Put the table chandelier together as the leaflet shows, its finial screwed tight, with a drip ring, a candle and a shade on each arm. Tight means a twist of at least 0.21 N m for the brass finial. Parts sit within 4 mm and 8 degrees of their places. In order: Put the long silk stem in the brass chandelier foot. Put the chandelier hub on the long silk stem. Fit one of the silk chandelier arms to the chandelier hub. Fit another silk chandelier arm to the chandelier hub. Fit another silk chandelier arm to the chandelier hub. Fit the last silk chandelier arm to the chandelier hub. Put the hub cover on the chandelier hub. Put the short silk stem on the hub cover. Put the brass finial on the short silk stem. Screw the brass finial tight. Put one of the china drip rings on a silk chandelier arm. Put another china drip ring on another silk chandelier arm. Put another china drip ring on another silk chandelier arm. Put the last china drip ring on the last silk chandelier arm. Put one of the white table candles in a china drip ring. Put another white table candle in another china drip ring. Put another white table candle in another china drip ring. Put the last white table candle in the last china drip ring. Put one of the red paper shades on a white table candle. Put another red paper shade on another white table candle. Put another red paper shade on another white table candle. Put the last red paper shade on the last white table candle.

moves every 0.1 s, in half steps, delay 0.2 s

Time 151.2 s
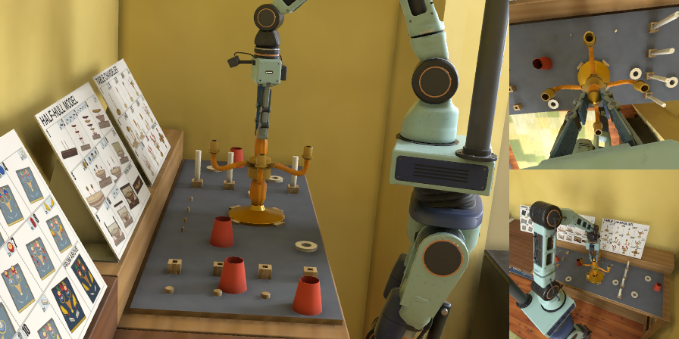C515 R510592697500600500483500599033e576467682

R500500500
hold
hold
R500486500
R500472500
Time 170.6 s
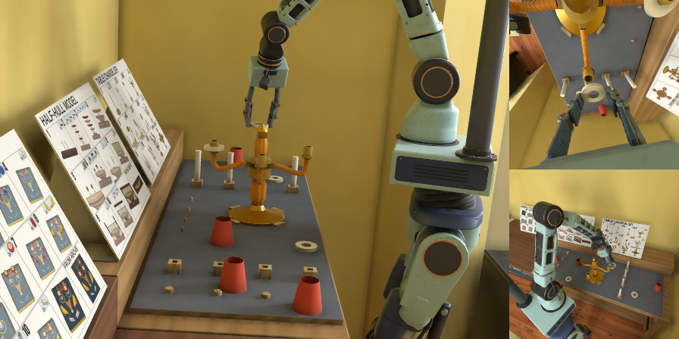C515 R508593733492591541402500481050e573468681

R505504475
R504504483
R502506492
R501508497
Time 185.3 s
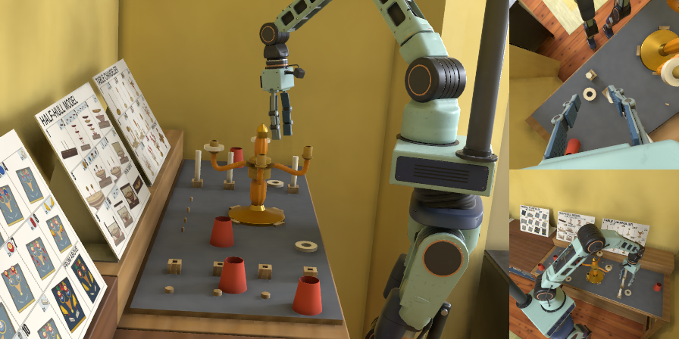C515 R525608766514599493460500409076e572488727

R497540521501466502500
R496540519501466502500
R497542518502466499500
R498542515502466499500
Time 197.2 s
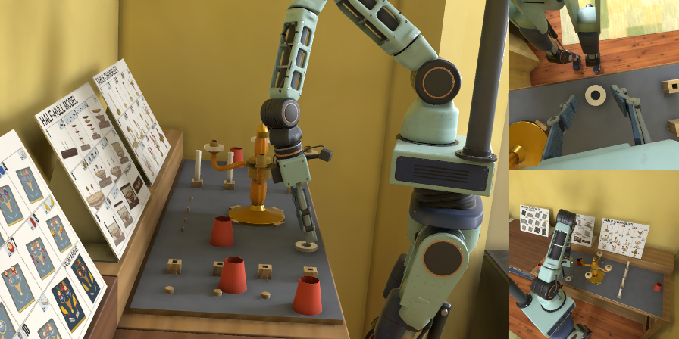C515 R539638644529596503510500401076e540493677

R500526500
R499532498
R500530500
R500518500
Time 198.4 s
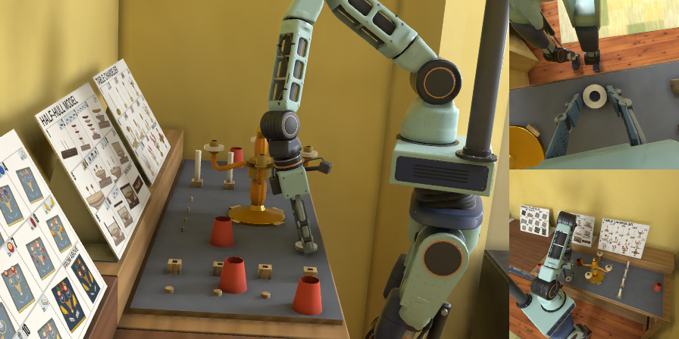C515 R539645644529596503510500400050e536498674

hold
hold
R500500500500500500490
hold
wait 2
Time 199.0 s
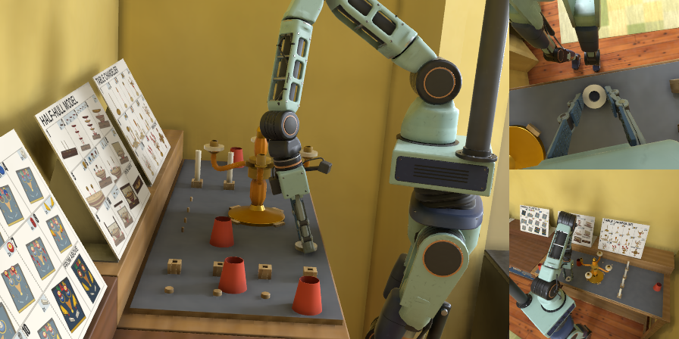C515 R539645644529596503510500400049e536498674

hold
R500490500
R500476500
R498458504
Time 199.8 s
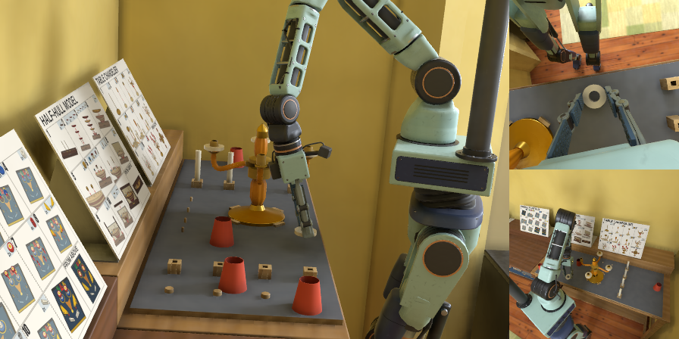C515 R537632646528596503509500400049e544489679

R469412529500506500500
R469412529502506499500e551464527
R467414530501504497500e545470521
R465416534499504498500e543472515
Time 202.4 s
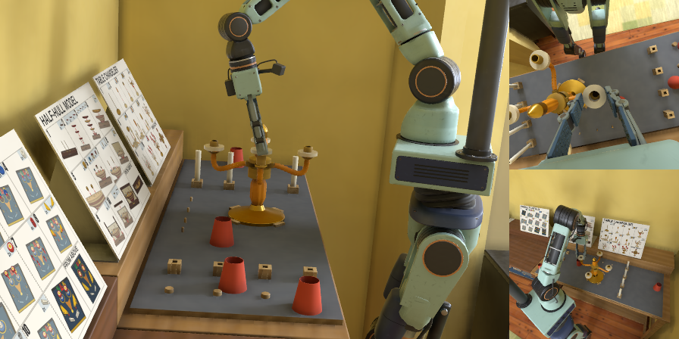C515 R509595668528596500502499400049e558478692

hold
R500502500
hold
R500500500
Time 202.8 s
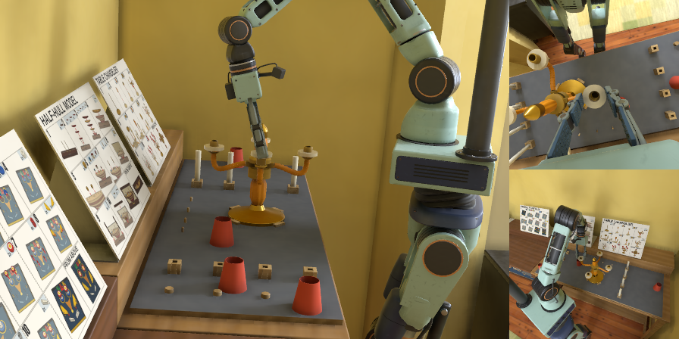C515 R509597667528596500502499400049e558479692

hold
R500504500
R500512500
R500516500
R500516500
R500516500
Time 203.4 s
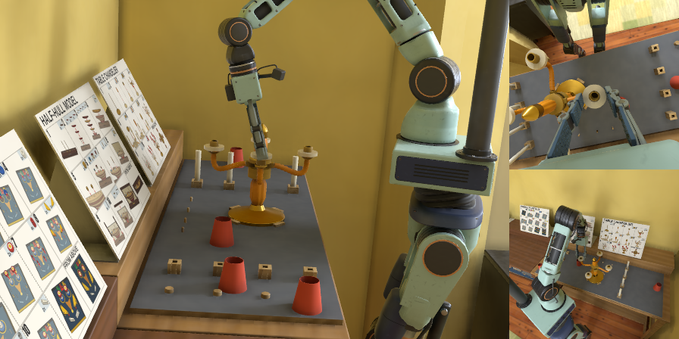C515 R509598667528596500502500400049e557480692

R500514500
hold
R500502500
hold
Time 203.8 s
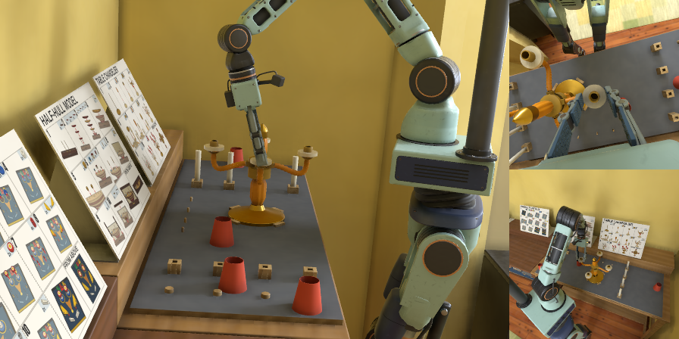C515 R509601667528596500502500400049e555481692

hold
R500502500500500500519
hold
hold
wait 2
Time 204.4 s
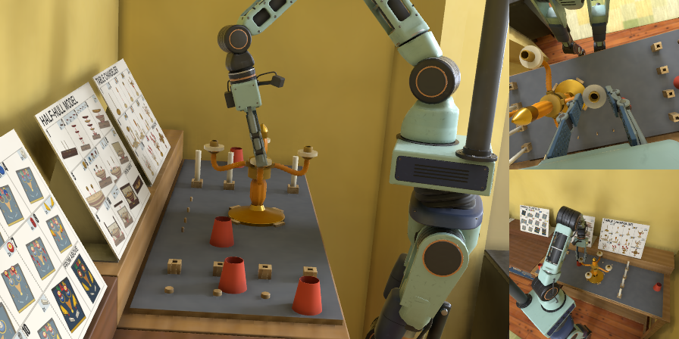C515 R509602667528596500502500400063e555481692

hold
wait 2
R500488500
R500470500
R502444506
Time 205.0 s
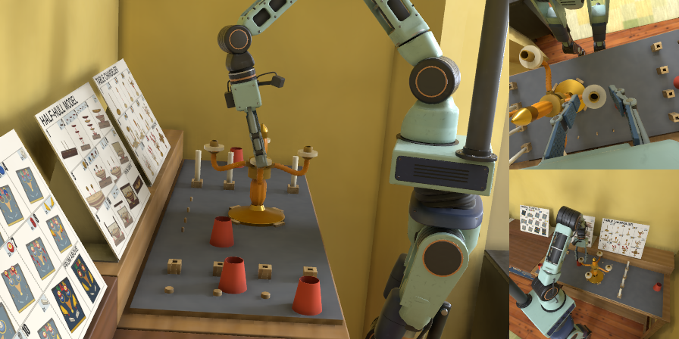C515 R509601667528596500502500400068e556480692

R505424516500502500472
R513420539e550470508
R521430563e551474513
R526452585501502497500
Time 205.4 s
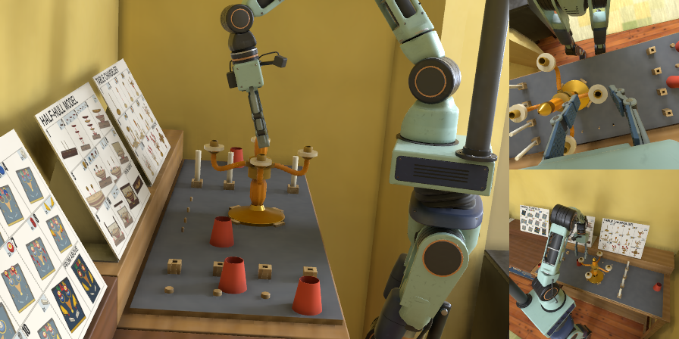C515 R511586671527596500501500400062e565474692

R530476595
R531498601501502497500
R531510604
R531520601500502500500
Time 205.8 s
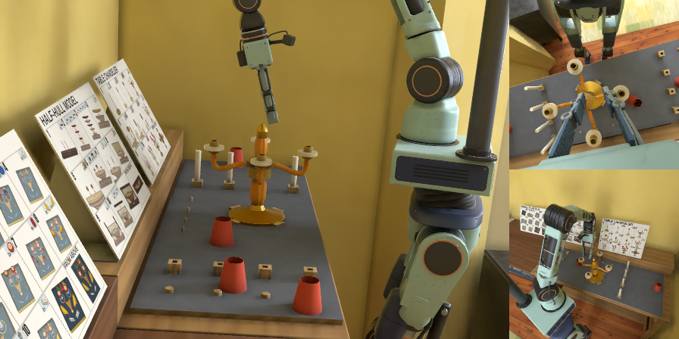C515 R516579692528596500500500400040e574470695

R533528600
R532534598502502499500
R529538598
R528540596502502499500e499520546
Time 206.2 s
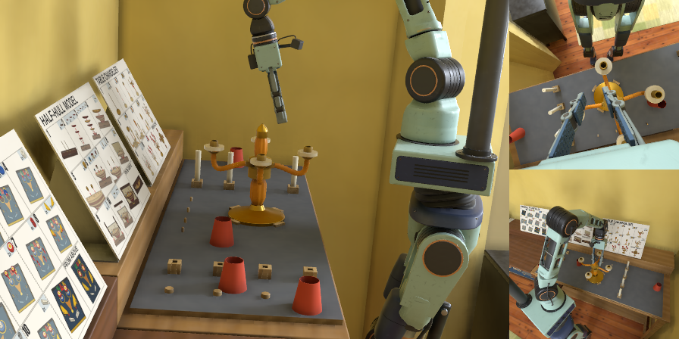C515 R523585714528596499498499400040e576471702

R530544595502504499500
R529548593
R527550590
R526550588503502501500
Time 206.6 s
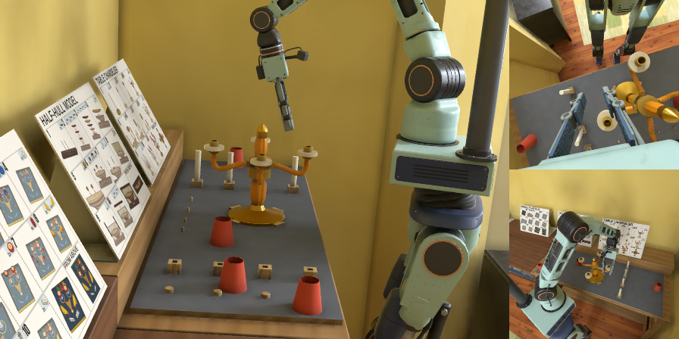C515 R529595735529596498496499400040e575476712

R527554587
R525554579
R522552567
R514540544
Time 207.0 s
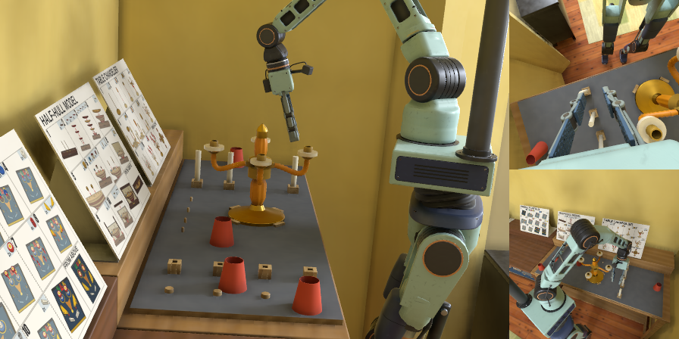C515 R534607754529596498495499400040e574484723

R507528522
R503514508
hold
hold
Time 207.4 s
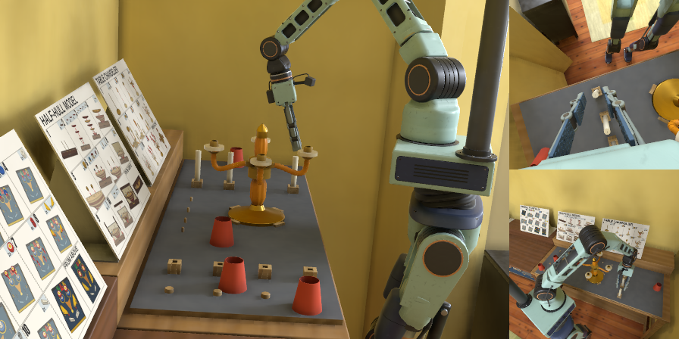C515 R536614761529596499495500400040e572488728

hold
hold
R500508500
R500518500499502498500
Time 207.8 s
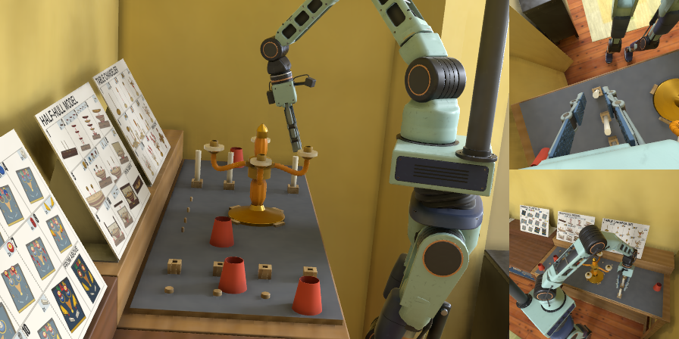C515 R536613761529596499495500400040e572488728

R500530500
R497540499e490522518
R499544498e490526521
R500542500
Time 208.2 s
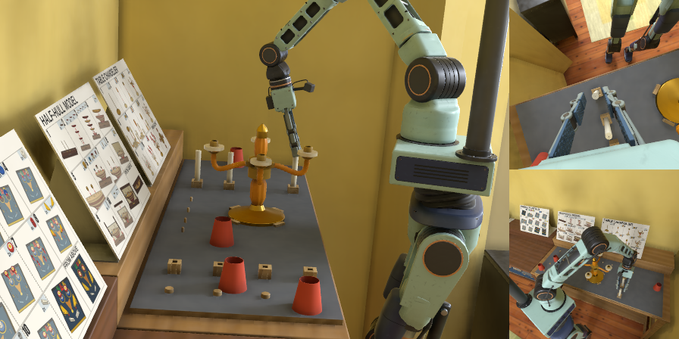C515 R536620760530596498494500400040e570492730

R500534500
R499524498
hold
hold
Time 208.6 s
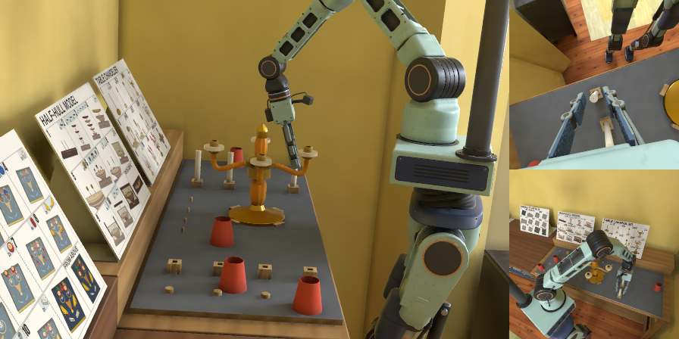C515 R536627760530596498494500400040e568496733

R500500500500500500468
hold
hold
hold
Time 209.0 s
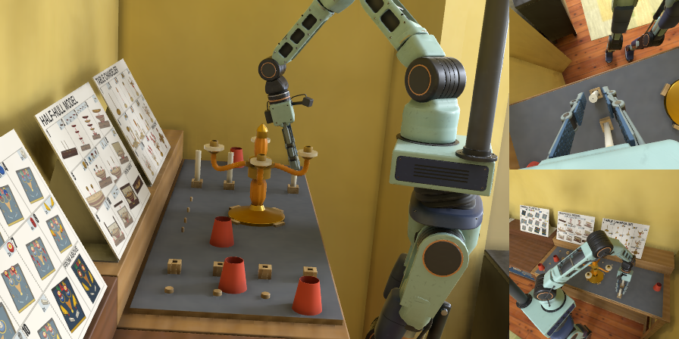C515 R536628760530596498494500400027e568496733

hold
hold
hold
hold
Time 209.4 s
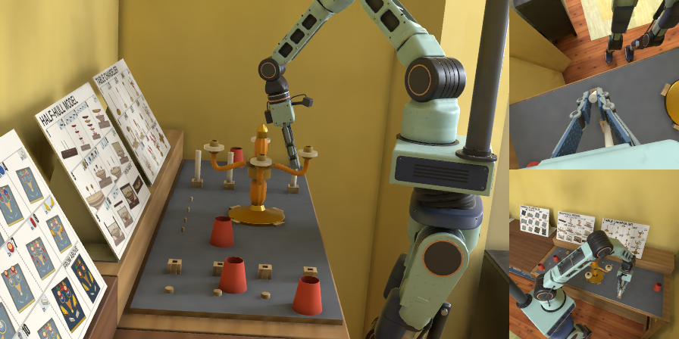C515 R536628760529596498494500400015e568496733

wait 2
R500488500
R500474500
R500462500
R500454496
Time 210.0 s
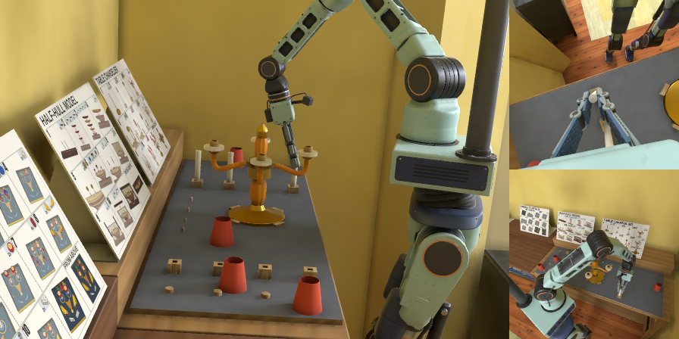C515 R536625760529596498494500400014e569495732

R500448478
R497442459500502500500
R496438441499504498500
R494434428499504498500
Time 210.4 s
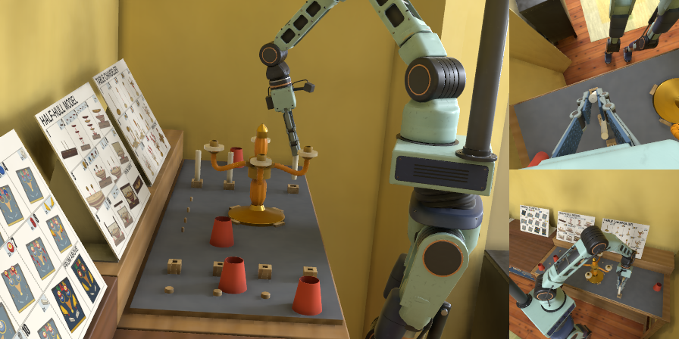C515 R536614756529596498494500400014e572487726

R494432421499504498500
R496434419497504499500
R495436418497506499500
R495438418
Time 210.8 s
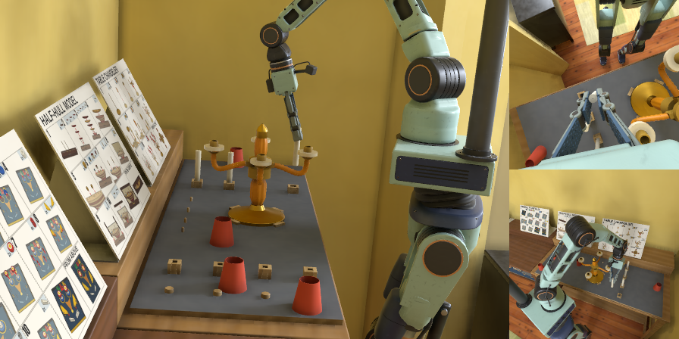C515 R535599739529596498491500400014e577476714

R495438415499504498500
R495440415499506498500
R494444413497506499500
R493446414497504499500
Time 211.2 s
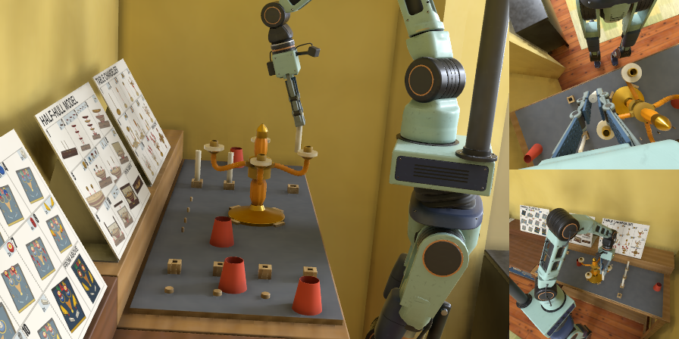C515 R534585720529596497487501401014e583468700

R493454419497504499500
R495466429
R496482450
R498498471
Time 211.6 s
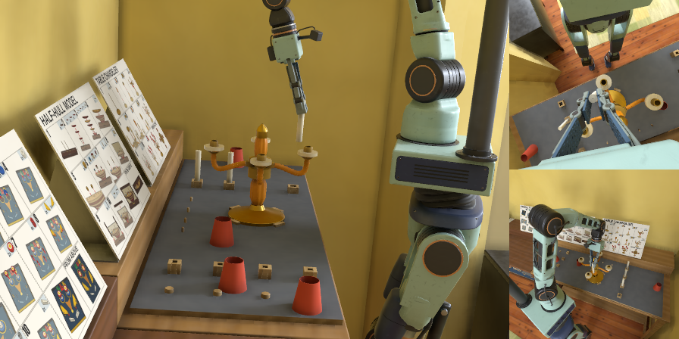C515 R534575703529596495484500401014e588465690

R498504489
R499502498
hold
hold
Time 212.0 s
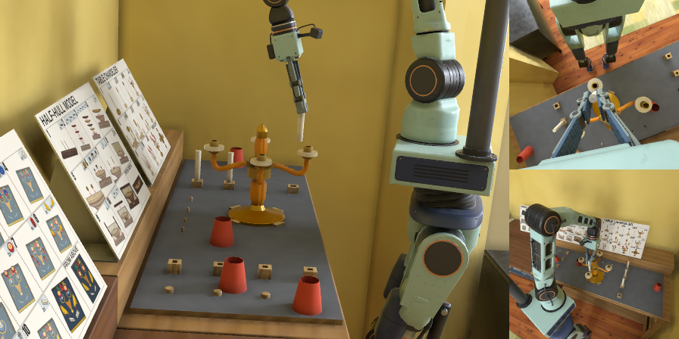C515 R533575699529596495484499401014e588464689

hold
R511502498
R523506495502500499500
R527506494
R523506495
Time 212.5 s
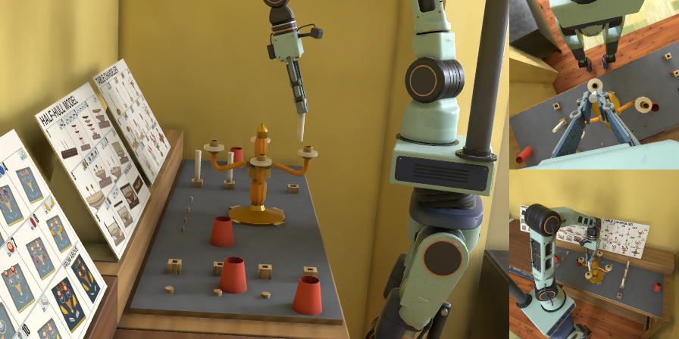C515 R535575699529596495484499401014e589464688

R513508499
R504508500
R500508500
R500510500
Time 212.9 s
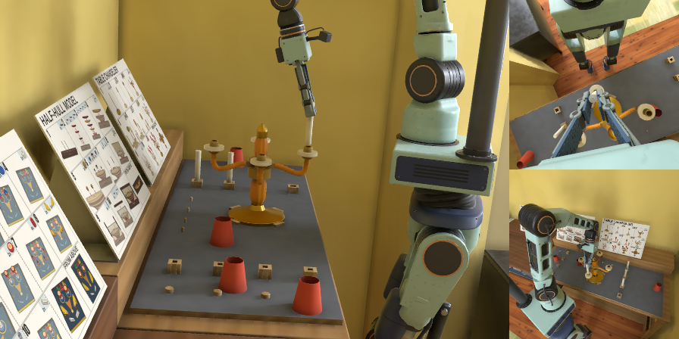C515 R539577698529595495484500401014e591463687

R500510500
R500510500
R500506500
hold
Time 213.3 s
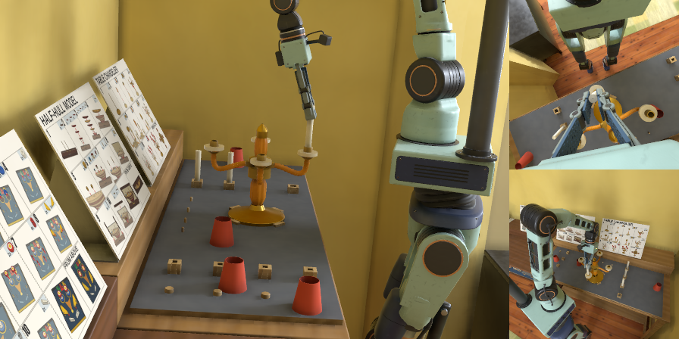C515 R539579698529595495484500401014e590464688

hold
R500506500
R500512500
R500516500
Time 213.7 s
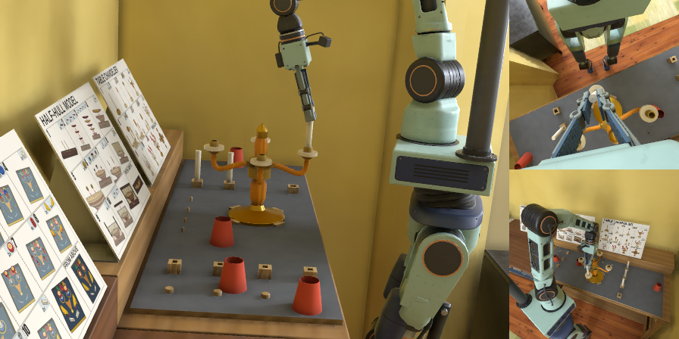C515 R539580698529595495484500401014e590464688

R500516500e495504515
R500514500
R498512501
R499508498
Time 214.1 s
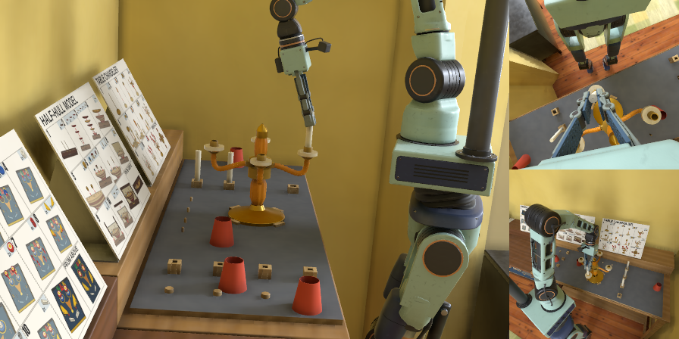C515 R539584698530595495484500401014e588465691

hold
hold
R498502501500500500517
hold
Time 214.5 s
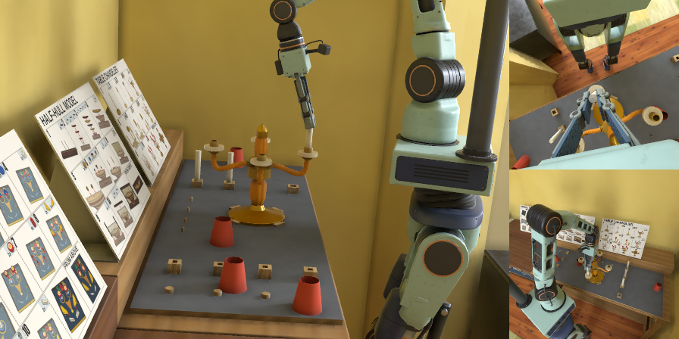C515 R539584698530595495484500401014e588465691

hold
hold
hold
R500500500
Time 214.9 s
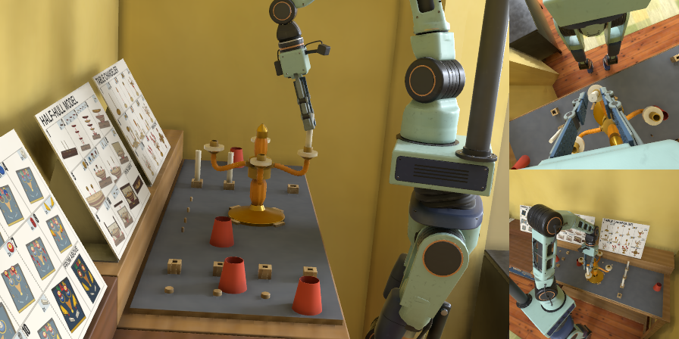C515 R539585698530595495484500401032e588465691

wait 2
R500488500
R500472500
R500456500
R501448502
R497458514
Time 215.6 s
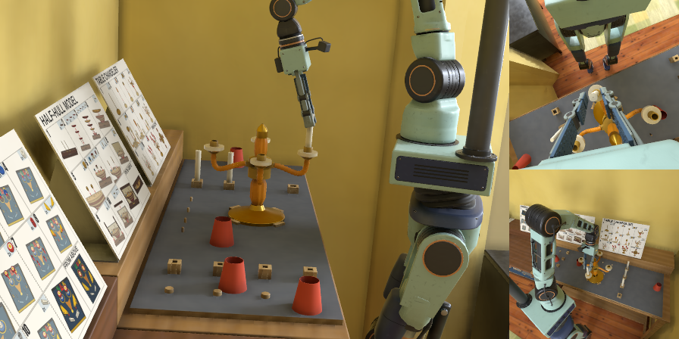C515 R539580698530595495484500401032e591464688

R488474529498500501508
R477494557499502503500
R468508580502504506500
R464520592502504511500
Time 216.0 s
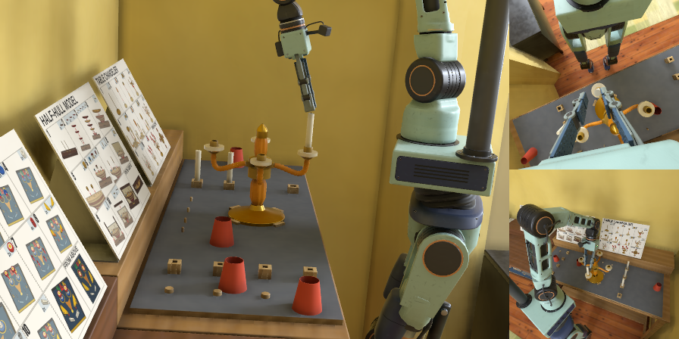C515 R537572702528596495484500401037e591464689

R465528594503504512500
R465534594504504514500
R462538593504504514500
R464544589506504513500
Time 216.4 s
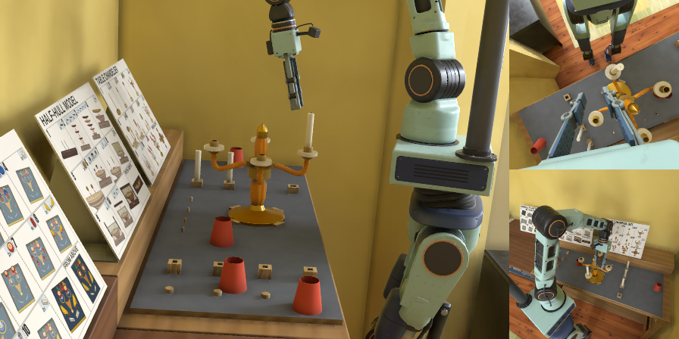C515 R529577722521598495481499402040e586468700

R466550588506506513500
R466554584504506514500
R468560580504504514500
R469570574504504514500e482540557
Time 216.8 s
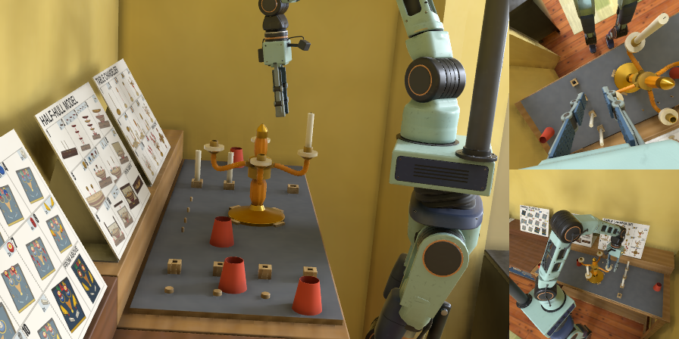C515 R521587742512599497477500403040e579474712

R473576565506504513500e483542556
R481580548505504511500
R487576532505502508500
R492556517504502507500
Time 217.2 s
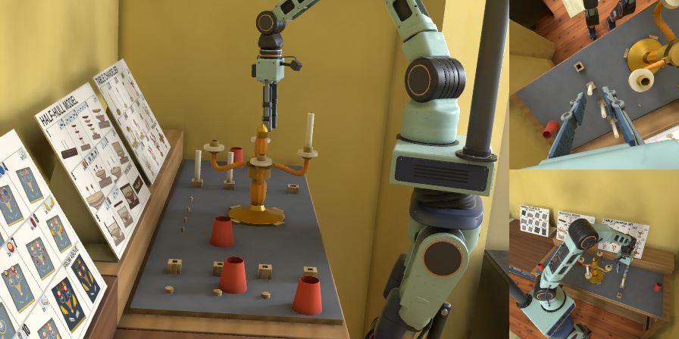C515 R514603757503600498474499404040e575484724

R496536505
R500516500
hold
hold
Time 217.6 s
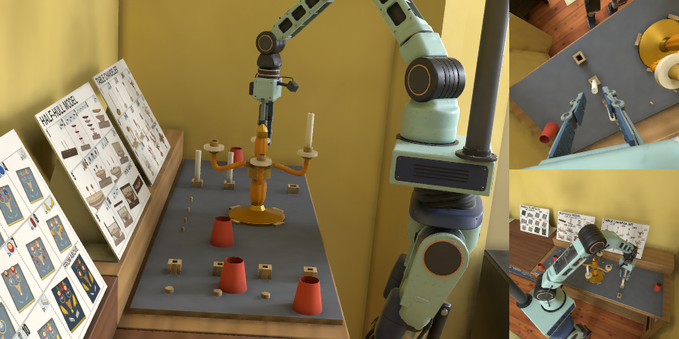C515 R513614760500600500473500404040e572488727

hold
hold
R500514500
R499530498
